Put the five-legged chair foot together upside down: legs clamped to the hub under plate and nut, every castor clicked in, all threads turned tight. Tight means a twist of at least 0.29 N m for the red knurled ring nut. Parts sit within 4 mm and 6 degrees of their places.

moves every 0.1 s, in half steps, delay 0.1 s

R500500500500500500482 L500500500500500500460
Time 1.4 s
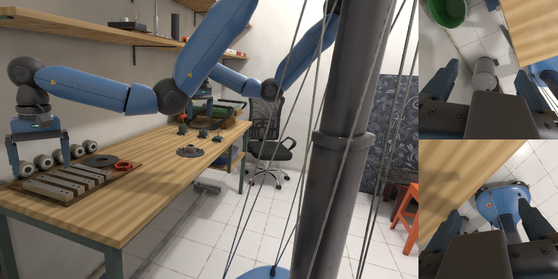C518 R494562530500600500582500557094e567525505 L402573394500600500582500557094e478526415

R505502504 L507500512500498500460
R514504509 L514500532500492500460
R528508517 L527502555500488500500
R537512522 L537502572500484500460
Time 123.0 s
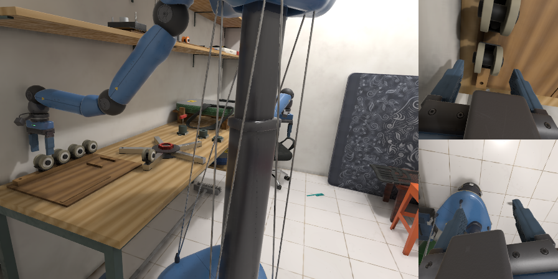C518 R609597592500600500600500497076e564560530 L336599490498600495594500465077e416541477

L498518501
L500534500500502500500
L500544500
L500546500
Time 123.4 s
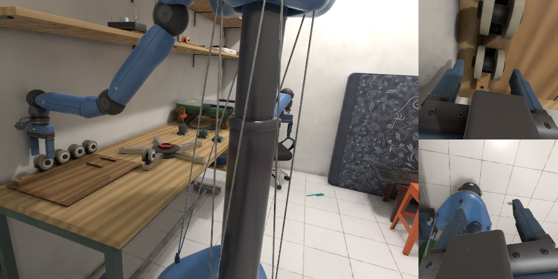C518 R609597592500600500600500497076e564560530 L336605490498600495593500464077e415541478

L500542500
L500534500
L500520500
hold
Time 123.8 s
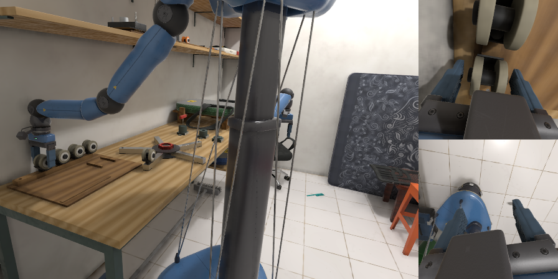C518 R609597592500600500600500497076e564560530 L336613490498600495593500464077e414540478

hold
hold
L500498500500500500460
L500500500500500500460
L500500500500500500460
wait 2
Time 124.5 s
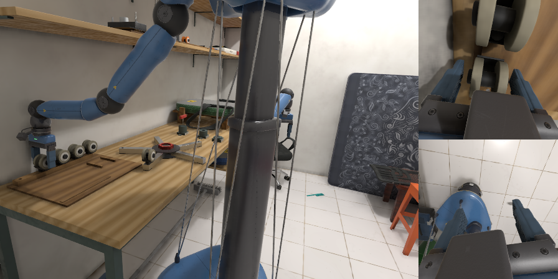C518 R609597592500600500600500497076e564560530 L336614490498600495593500464072e414540478

L500498500500500500460
L500498500500500500490
L500498500500500500490
L500496500500500500490
L500488500
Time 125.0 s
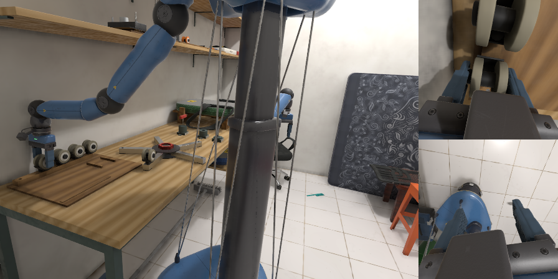C518 R609597592500600500600500497076e564560530 L336614490498600495593500464058e414540478

L501476502
L501464502
L501456502
L501450502
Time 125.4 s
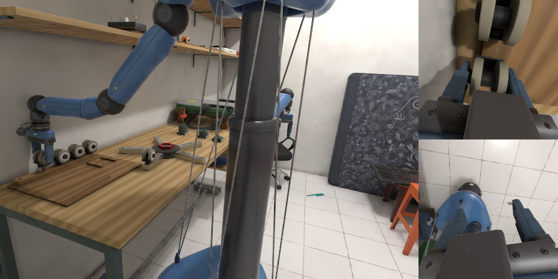C518 R609597592500600500600500497076e564560530 L336608490498600495593500464058e415541478

L504444502
L516432507500496500500
L534428519500490500500
L567454538502482499500
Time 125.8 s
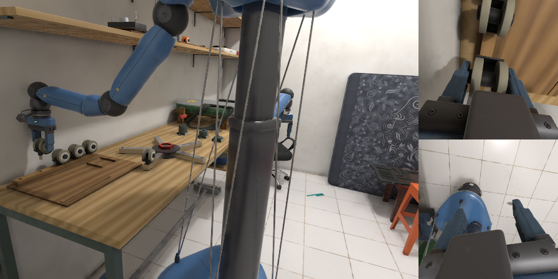C518 R609597592500600500600500497076e564560530 L339592492497600495595501467058e418543478

L597484555502474499500
L610502562502470499500
L612508563502468499500
L612510563502468499500
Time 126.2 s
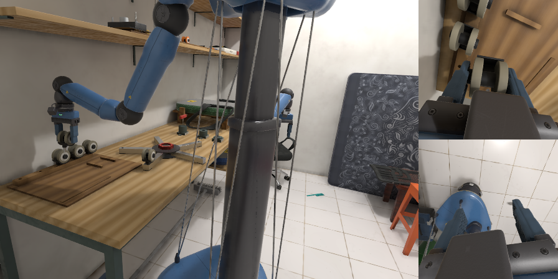C518 R609597592500600500600500497076e564560530 L359591503498600495599501485058e431550480

L612510563502470499500
L612510563502470499500
L612510563502470499500
L612510563502470499500
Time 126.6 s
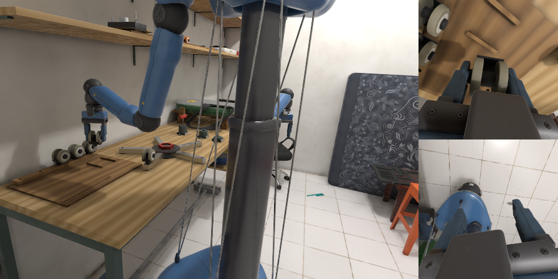C518 R609597592500600500600500497076e564560530 L386593519499600496599501511058e450557480

L612510563502468499500
L612510563502468499500
L609508563503470500500
L612508563503470500500
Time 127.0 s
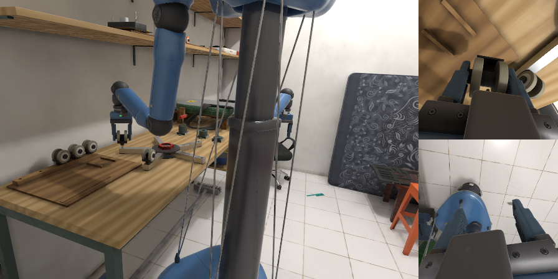C518 R609597592500600500600500497076e564560530 L407594531500600496595501531058e459559478

L613508562502470499500
L615510558503468497500
L617510551503468497500
L618508543503470500500
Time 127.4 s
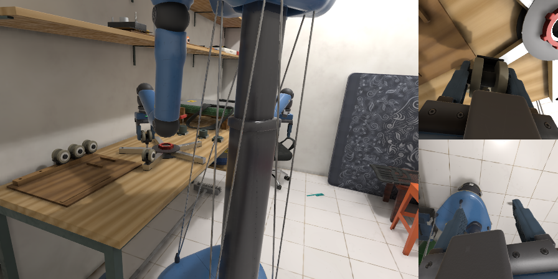C518 R609597592500600500600500497076e564560530 L432596544501600498585501552058e465560477

L623508536503470500500
L625510526502468499500
L626510518502470499500
L627508510502470499500
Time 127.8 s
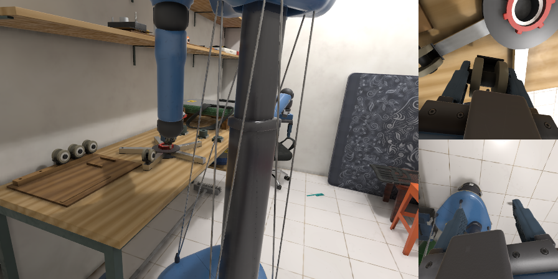C518 R609597592500600500600500497076e564560530 L459598551500600499571501570058e469560476

L626508502502470499500
L621510496502474499500
L607514492502478499500
L574524496502484499500
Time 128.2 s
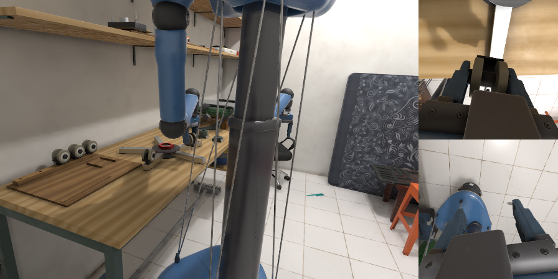C518 R609597592500600500600500497076e564560530 L486600551500600500555501583058e472560475

L540530498499490498500
L517520499
hold
hold
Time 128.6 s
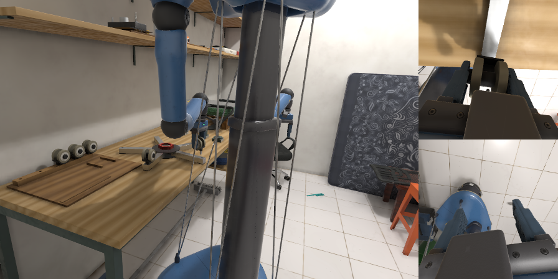C518 R609597592500600500600500497076e564560530 L494605551500600499550501587058e473560475

hold
L502500499
L503504497
L503508497
L505508496
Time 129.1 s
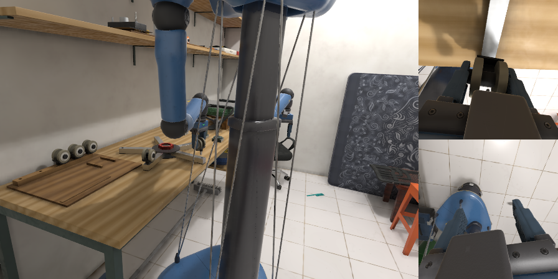C518 R609597592500600500600500497076e564560530 L494605550500600499550501587058e473560475

L506508498503500500500
L506508498
L503508497
L502510499
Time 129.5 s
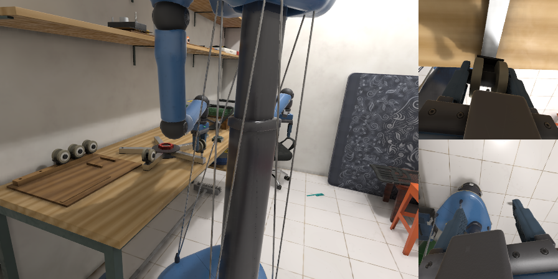C518 R609597592500600500600500497076e564560530 L495607550500600500550500587058e473560474

L500510500
L500510500
L500510500
L499506498
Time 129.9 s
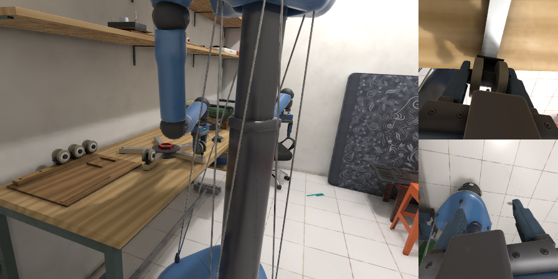C518 R609597592500600500600500497076e564560530 L495610550500600500550500587058e473560473

hold
hold
L500508500
L500516500
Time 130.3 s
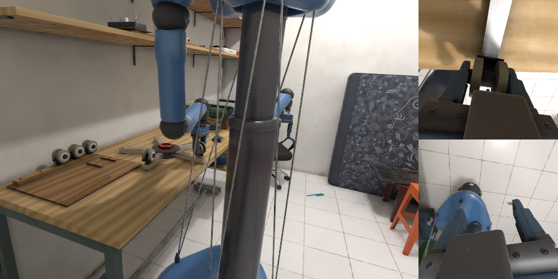C518 R609597592500600500600500497076e564560530 L495611550500600500550500587058e472560473

L500520500
L500520500
L500524500
L500532500
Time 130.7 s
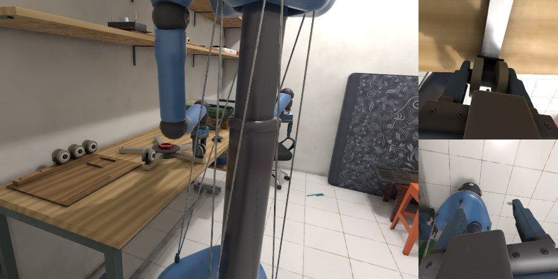C518 R609596592500600500600500497076e564560530 L495613550501600500550500587058e473560473

L500534500
L500530500
L500522500
L502512499
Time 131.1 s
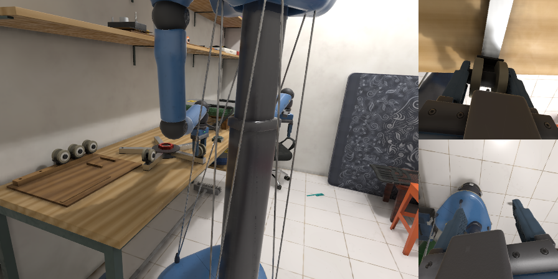C518 R609597591500600500600500497076e564560530 L495613550500600500550500587058e473560473

L502502499
L502496499
L500494500
hold
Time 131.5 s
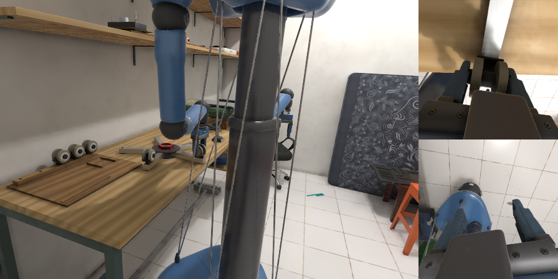C518 R609597592500600500600500497076e564561530 L495613550500600500550500587058e472561473

hold
L500498500500500500519
L500500500
hold
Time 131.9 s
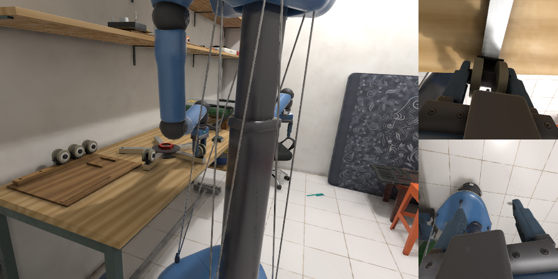C518 R609597592500600500600500497076e565560530 L495613550500600500550500587062e472560473

hold
hold
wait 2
L502478499
L502452499
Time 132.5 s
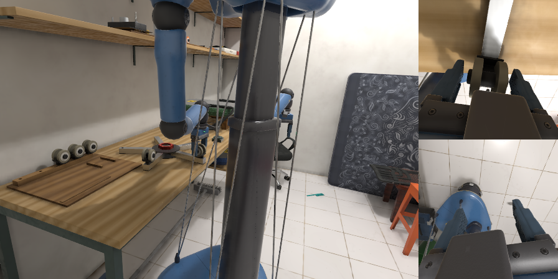C518 R609597592500600500600500497076e564560530 L495613550500600500550500587077e472560473

L500430500
L494422499
L469438500497508500500
L438460500497516500500
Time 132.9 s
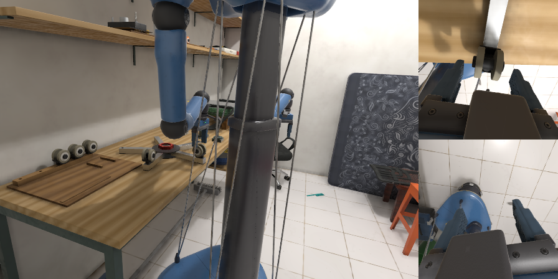C518 R609597592500600500600500497076e564560530 L495600550500600501550499586077e473560475

L407480497500522500500
L386494493500528500500
L377502489498532501500
L378504487498532501500
